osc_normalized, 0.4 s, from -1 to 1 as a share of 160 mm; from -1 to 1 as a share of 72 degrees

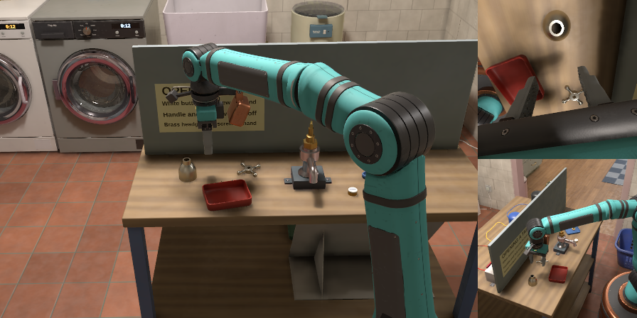R 730 156 959, 0 0 -100, 95 -32 0, 58. Camera -413 582 1646, 78 -35 -52, -42 -91 -2

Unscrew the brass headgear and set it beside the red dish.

[-0.272, -0.469, 0.228, 0.001, -0.001, -0.149, -0.05]
